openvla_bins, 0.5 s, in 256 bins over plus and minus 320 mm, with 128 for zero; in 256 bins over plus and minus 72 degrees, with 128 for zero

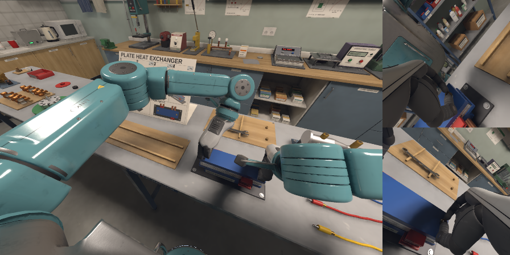R 211 131 383, 0 72 70, 54 -58 60, 2, tips 18 34 106, 18 58 108, 7 45 63. L 53 88 428, 0 72 69, 57 -57 59, 2, tips 18 -34 106, 18 -58 108, 7 -45 63. Base. Head 22 44. Camera 440, 0 -72 -69

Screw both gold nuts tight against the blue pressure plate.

128 128 129 128 82 84 20 128 125 129 128 131 129 128 128 128 129 128 129 128 81 82 21 128 131 129 128 125 129 128 128 128 128 128 128 128 128
